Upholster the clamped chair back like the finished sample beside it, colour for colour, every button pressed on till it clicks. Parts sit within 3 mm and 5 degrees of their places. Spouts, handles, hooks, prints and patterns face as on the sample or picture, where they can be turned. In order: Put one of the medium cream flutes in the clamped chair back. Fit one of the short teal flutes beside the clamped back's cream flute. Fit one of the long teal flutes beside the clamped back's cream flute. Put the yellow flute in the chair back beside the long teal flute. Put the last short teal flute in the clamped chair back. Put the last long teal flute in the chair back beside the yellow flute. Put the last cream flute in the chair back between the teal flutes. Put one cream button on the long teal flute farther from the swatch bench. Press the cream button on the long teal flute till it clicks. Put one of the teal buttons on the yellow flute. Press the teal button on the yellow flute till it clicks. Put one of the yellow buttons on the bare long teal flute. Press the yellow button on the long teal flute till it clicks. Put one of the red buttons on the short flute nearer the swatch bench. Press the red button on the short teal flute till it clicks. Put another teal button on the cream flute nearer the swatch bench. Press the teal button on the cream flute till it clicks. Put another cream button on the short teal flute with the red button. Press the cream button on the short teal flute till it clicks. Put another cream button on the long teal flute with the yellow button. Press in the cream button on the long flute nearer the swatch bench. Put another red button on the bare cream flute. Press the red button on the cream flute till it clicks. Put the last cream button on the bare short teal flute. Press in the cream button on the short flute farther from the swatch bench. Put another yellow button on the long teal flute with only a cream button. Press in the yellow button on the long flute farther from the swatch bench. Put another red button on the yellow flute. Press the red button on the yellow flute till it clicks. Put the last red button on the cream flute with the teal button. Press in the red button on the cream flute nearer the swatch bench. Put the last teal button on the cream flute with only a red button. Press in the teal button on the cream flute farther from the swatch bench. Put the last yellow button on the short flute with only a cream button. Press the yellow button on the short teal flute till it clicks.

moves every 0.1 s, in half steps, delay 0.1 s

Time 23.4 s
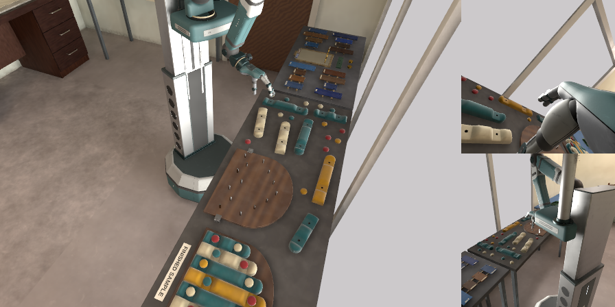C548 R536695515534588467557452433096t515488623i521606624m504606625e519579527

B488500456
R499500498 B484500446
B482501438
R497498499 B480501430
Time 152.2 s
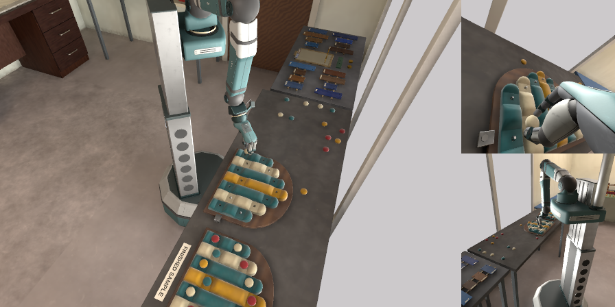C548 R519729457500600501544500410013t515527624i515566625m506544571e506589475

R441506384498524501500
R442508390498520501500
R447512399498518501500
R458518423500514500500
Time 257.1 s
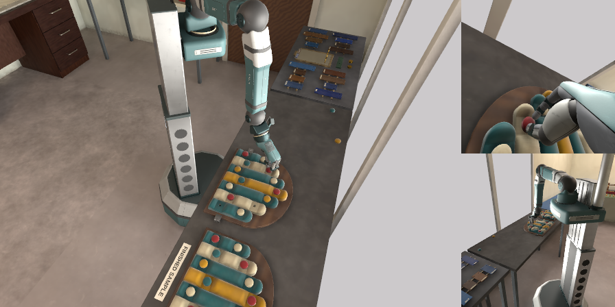C548 R543736443500600500555500417008t515530623i516563625m507543569e516597478

R559476563500480500500t500496500
R579488582500476500500m500500505
R587492591500472500500
R589492594500472500500
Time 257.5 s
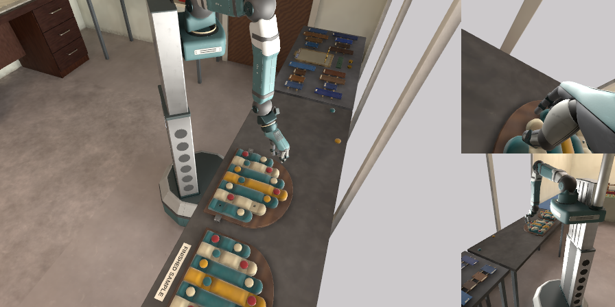C548 R554730454500600500565500424022t515521624i516573626m507543572e523591486

R590494596502472499500
R591496598502472499500
R589496599500472500500
R586496598500472500500
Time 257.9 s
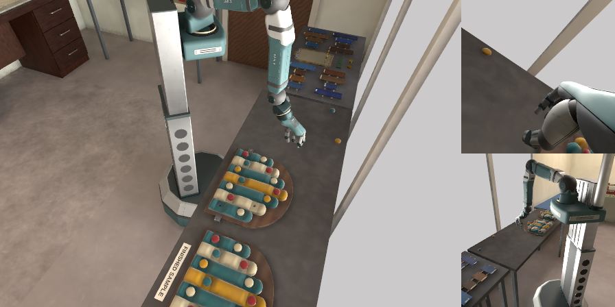C548 R573729474500600500580500440022t515521624i516573626m507544575e535590499

R587496600500472500500
R585498604502474499500
R584500602502474499500
R582502603500474500500
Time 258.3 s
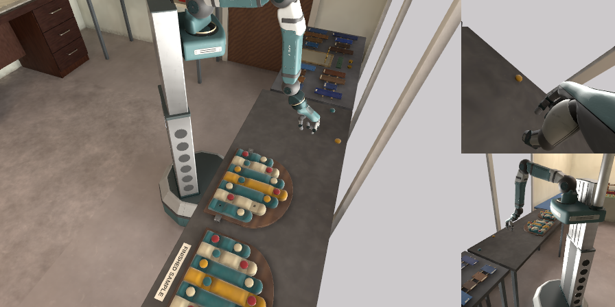C548 R591728495500600500591500458022t515521624i516573626m507544575e544590513

R580502604500476500500
R580502604502476499500
R580504604501478497500
R580504604501478497500
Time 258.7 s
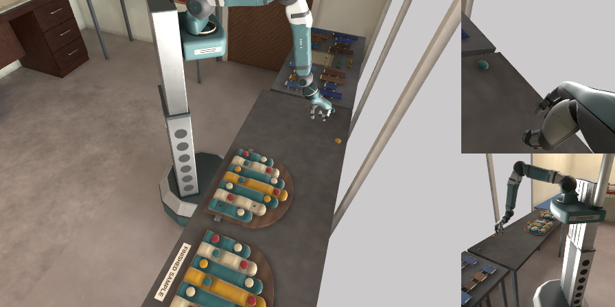C548 R609729517499600500597501476022t515521624i516573626m507544575e550593528

R579506602500478500500
R580508604500480500500
R578510600502482499500
R569526587502484499500
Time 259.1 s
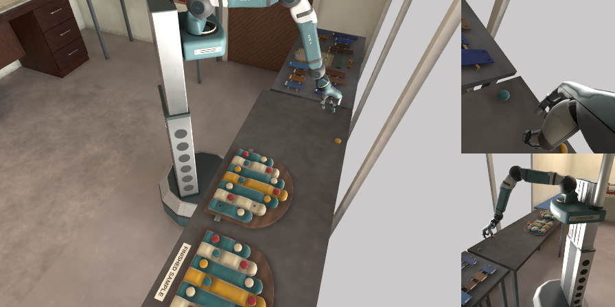C548 R626730538499600500600501492022t515521624i516573626m507544575e554601541

R554542570499488498500
R531546542
R512538516501498497500
R502522503
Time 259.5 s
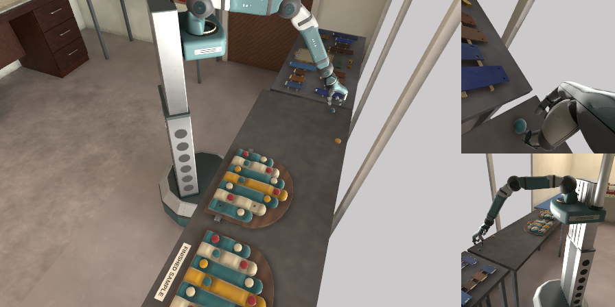C548 R638737553499600500600501501022t515521624i516573626m507544575e555616549

R498508501
R500502500500500500500
hold
R499500498
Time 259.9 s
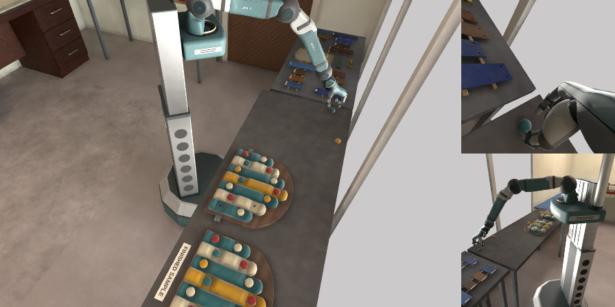C548 R638740554500600500600500501022t515521624i516573626m507544575e555619549

R499502498
R500516500
R498532501t500505500i500494500
R498532501
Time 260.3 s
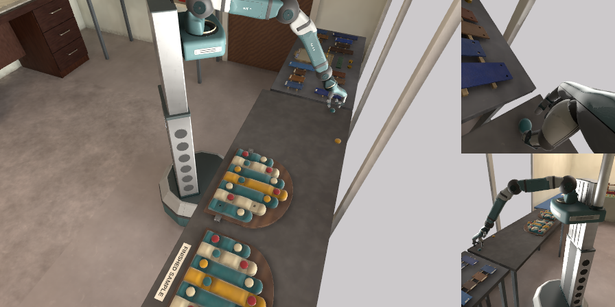C548 R639742554500600500600500501022t515521624i516573626m507544575e555620549

R500522500i500494499
R500510500t500504500i500494499
R498506501i500495500
Rt500499500i499500500
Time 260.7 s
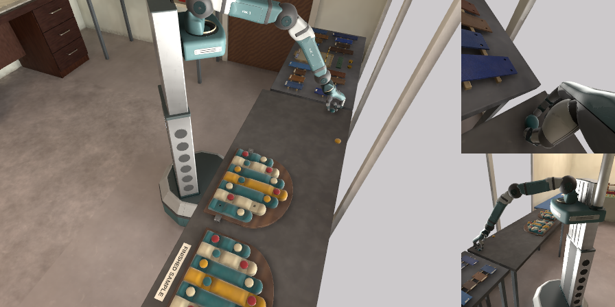C548 R638747554500600500600500501014t515526624i516566625m507544575e554626549

Rt500501499i500499499m500500498
Rt500504499i500497499m500500497
hold
R499500498m500500498
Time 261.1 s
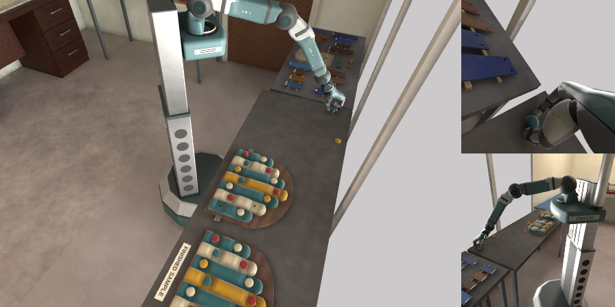C548 R638747554500600500600500501014t515526624i515566625m507544572e554626549

R499490498
R500474500m500500499
R500452500
R495436491
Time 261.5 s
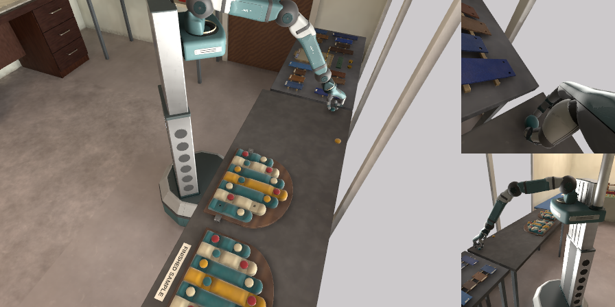C548 R638743554500600500600500501013t515527624i515565625m507544571e555623549

R474436459500506500500
R453450426501514502500
R440470403501518502500
R435486394500520500500
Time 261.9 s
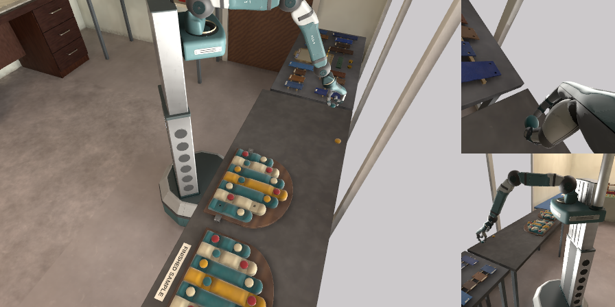C548 R631731543500600500600500494013t515527624i515565625m507544571e555606545

R433494391500520500500
R434494388499522503500
R434494388499522503500
R432496389500522500500
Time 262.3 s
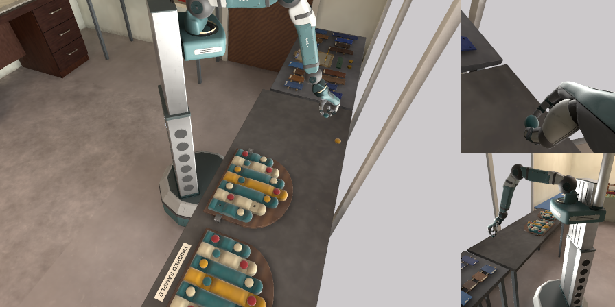C548 R617729520500600500598500478013t515527624i515565625m507544571e552597532

R429496388500524500500
R429498388500524500500
R429498388498524501500
R427498389498526501500
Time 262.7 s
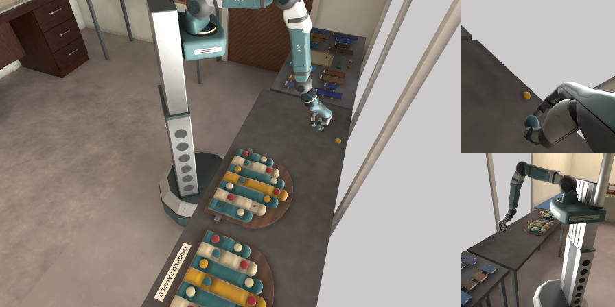C548 R602728497500600500592500461013t515527624i515565625m507544571e547593518

R426500390500526500500
R426500390501526502500
R424500391501526502500
R422500392498526501500
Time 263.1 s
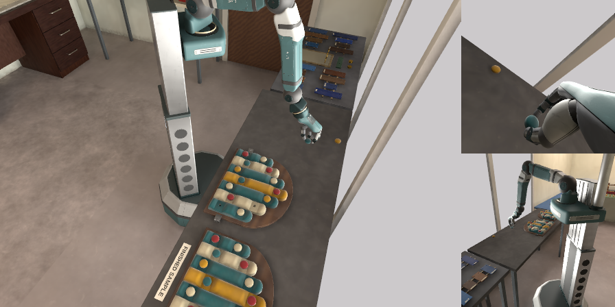C548 R586728474500600501583500444013t515527624i515565625m507544571e539592504

R420500393498526501500
R421502395500526500500
R420502396500526500500
R417502395498526501500
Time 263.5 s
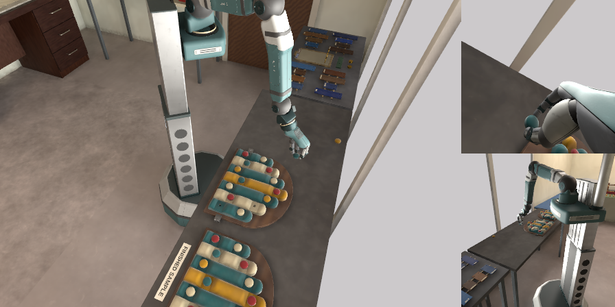C548 R570729452500600501570500428013t515527624i515565625m507544571e529592491

R416504398498526501500
R415504399500524500500
R415504399498524501500
R415504399498524501500
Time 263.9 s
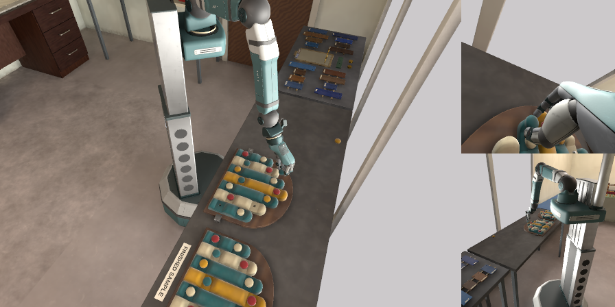C548 R552729430500600501555501416013t515527624i515565625m507544571e517594480

R414506402500524500500
R415506404500522500500
R421508410498520501500
R428512419498516501500
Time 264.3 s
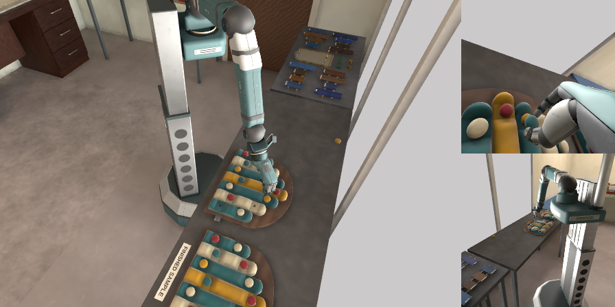C548 R535731409500600501540501408013t515527624i515565625m507544571e505599472

R450520445498512501500
R475524473
R490516490
hold
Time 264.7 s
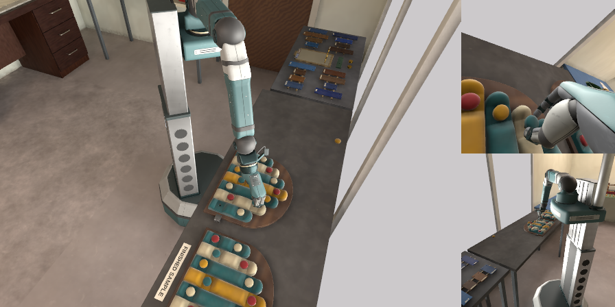C548 R526735399500600500533501406013t515527624i515565625m507544571e498606468

hold
hold
R500508500
R501516502t499502500
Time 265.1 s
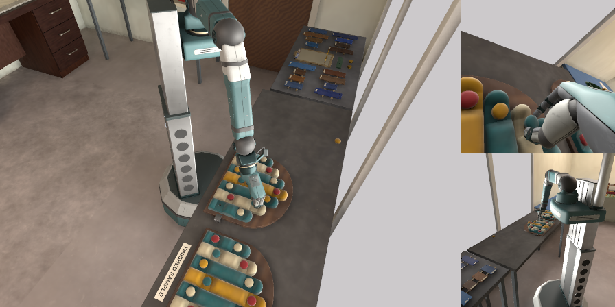C548 R526735399500600500533500406013t515527624i515565625m507544571e498607468

R501518502t500501500i500499500
R500514500t500499500i500501500
Rt501497500i500504500
R500500500t501500500i500501500
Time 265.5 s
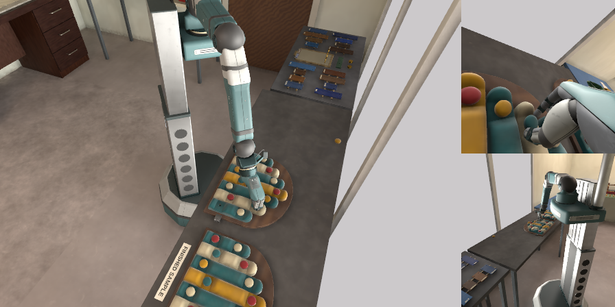C548 R526739399500600500533500406014t515526624i515566625m507544571e498610468

R501492502t500497500i500504500
R501486502t500505500i500495500m499500504
R500488500
R500492500t500508500
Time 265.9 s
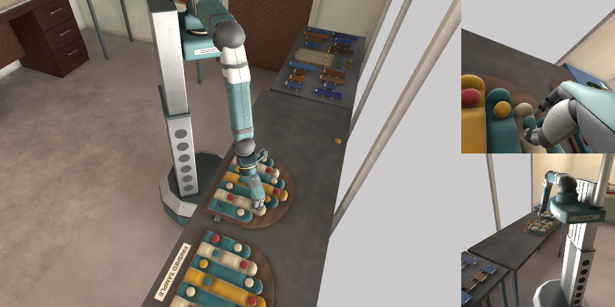C548 R526737399500600500533500406014t515526624i515567626m506544573e498609468

Rt500504500i501495500
Rt500504500i501495500
Rt500502500i500498500
Rt500503499i500497499m500500498
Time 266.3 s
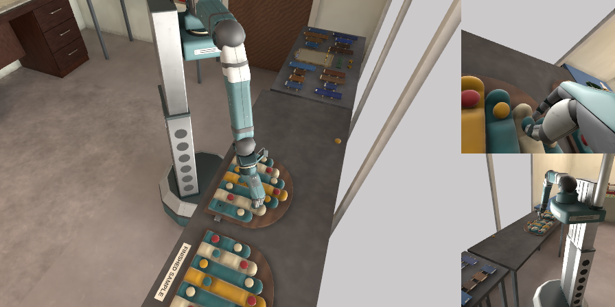C548 R526736399500600500533500406005t516532624i516560626m506544575e498608468

Rt499500500i500499500m500500499
R500506500t500503499i501496499
R500514500t500506498i501493498m500500497
R500526500t501509497i501491497
R499534503t500505499i500495499m500500497
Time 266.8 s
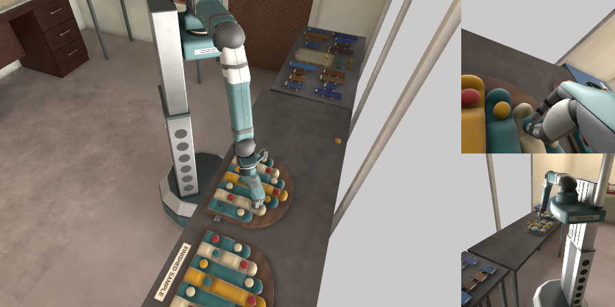C548 R526738398500600500533500406002t515534624i516557625m506544572e498609468

R499534505m500500497
R499534505t501506499m500500497
Rm500500497
hold
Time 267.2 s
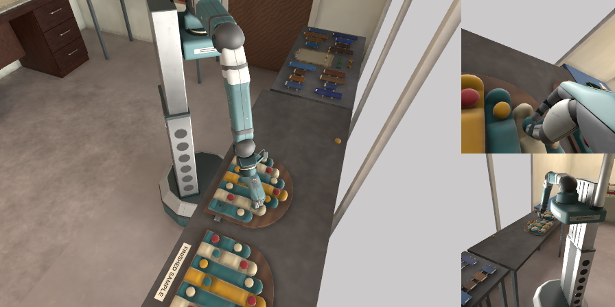C548 R526738398500600499533499406003t515532624i516556625m506544568e498611468

R499532505
R499516505t501502499i500501499m500499501
R499500505t500494500i499510500m500499504
R498482504t500488501i499515501m500499504
R504464507t500487501i499515501m500499504
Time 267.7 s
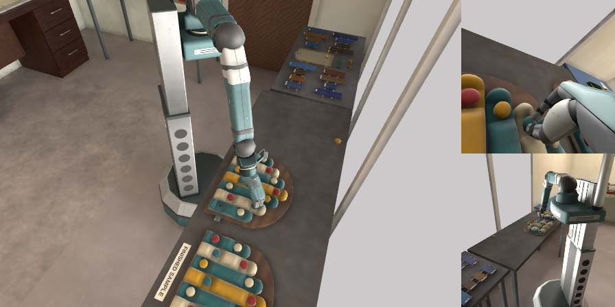C548 R526738399500600500533500406003t515533623i516559624m506543569e498610468

R532462528500494500500m500500502
R564472551500486500500t500497500i500503500m500500502
R585484569500480500500m500501502
R595490577500478500500
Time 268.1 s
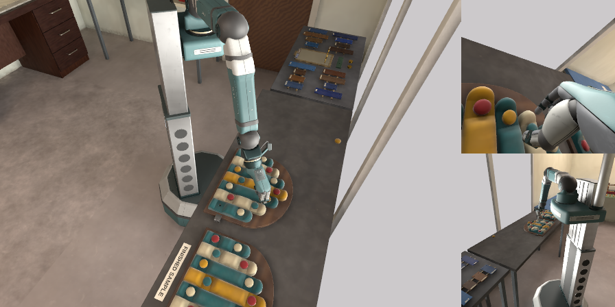C548 R533731404500600500538500408022t515521624i515573625m506543573e502602470

R597492581500478500500i500499500
R600492581502478499500
R601494583502476499500
R600496586500476500500
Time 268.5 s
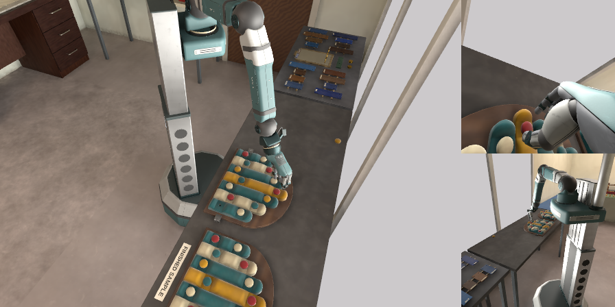C548 R553729421500600500553500415023t515521624i515573626m506544574e514597477

R598496587500476500500
R596498588500476500500
R596500588502476499500
R596500588502478499500
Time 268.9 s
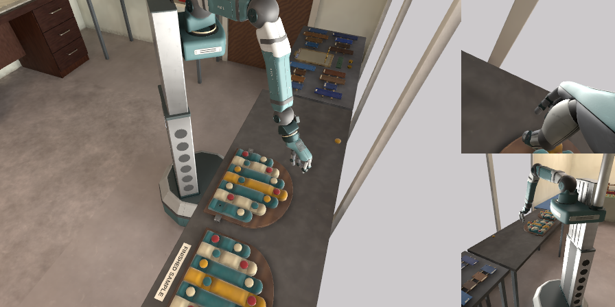C548 R574728439500600500568500426023t515521624i515573626m506544574e526596486

R595500589500476500500
R593502590500476500500
R594504591502478499500
R594504591502478499500
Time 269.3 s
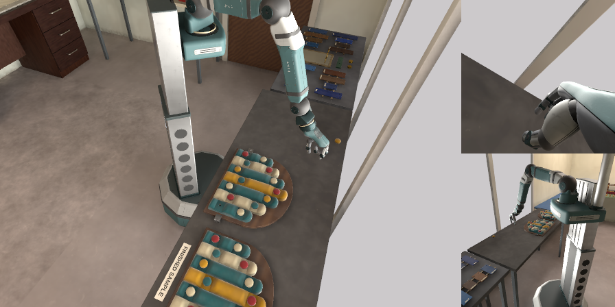C548 R594728458499600500580500440023t515521624i515573626m506544574e536598497

R592506592500478500500
R590506593499478498500
R588508593499478498500
R588510590500480500500
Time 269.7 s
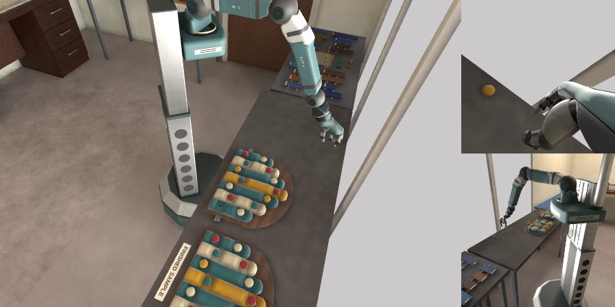C548 R613730477500600500589500454023t515521624i515573626m506544574e545603509

R578526580502484499500
R561542566501488497500
R535546540499492498500
R513538515
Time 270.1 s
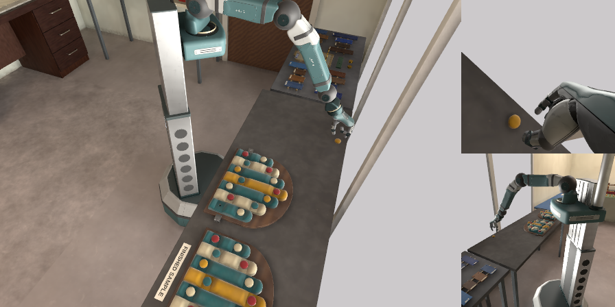C548 R630735494500600500594500465023t515521624i515573626m506544574e550614519

R502522503
hold
R500500500500500500500
hold
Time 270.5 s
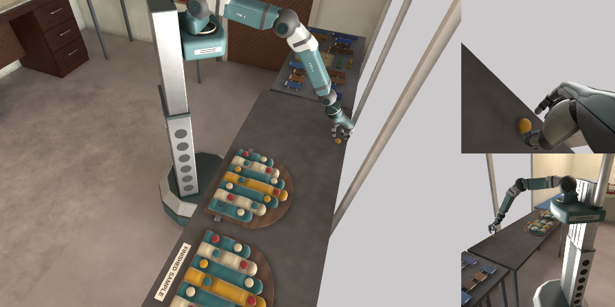C548 R632740496500600500594500467023t515521624i515573626m506544574e550620520

R500500500
R500502500
R500518500
R501532502t500505500i500494500
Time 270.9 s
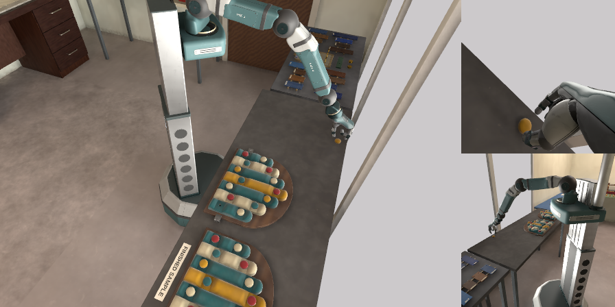C548 R632741496500600500594500467023t515521624i515573626m506544574e550620520

R501532502
R500522500t500505500i500494500
R498512501t500504500i500494500
Rt500504500i500494500
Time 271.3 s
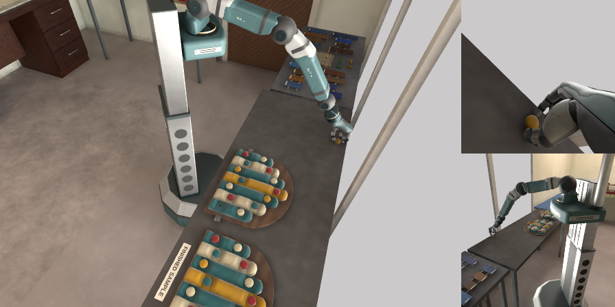C548 R632747496500600500594500467015t515526624i515567626m506544574e549627521

Rt500501500i500496500
Rt500502499i500496498m500500499
Rm500500498
Rt501505499i501494499m500500497
R497502499
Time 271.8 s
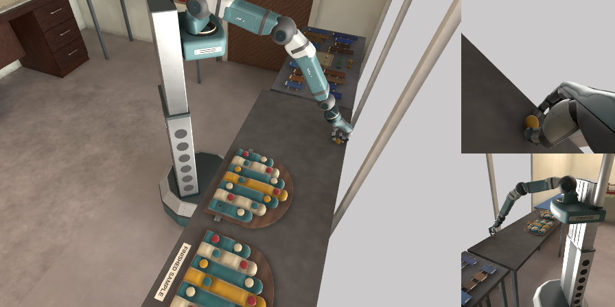C548 R632747496500600500594500467013t515526624i515565625m506544573e549627521

R497490499
R497476499
R499450498
R492432493
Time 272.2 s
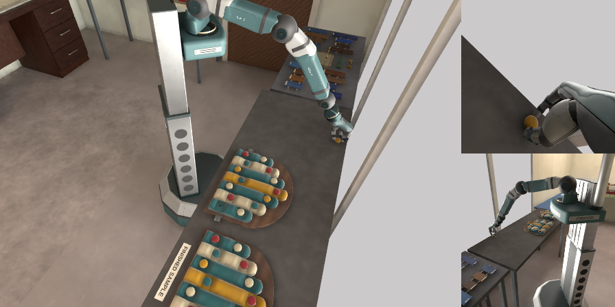C548 R632744496500600500594500467013t515526624i516564626m506544571e550624520

R460434470500508500500
R425450442500514500500
R406472425501518502500
R399488420501520502500
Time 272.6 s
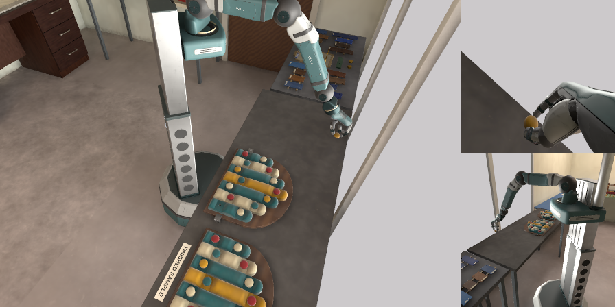C548 R623731489501600500593499462013t515526624i516564626m506544571e548607516

R398494418501522502500
R397494416500522500500
R395494417500522500500
R392496417501524502500
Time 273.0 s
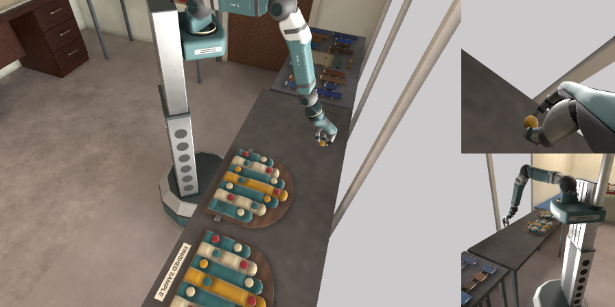C548 R602729472501600500585500448013t515526624i516564626m506544571e541598505

R392498417501524502500
R393498418498524501500
R393498418500526500500
R391500419501526502500
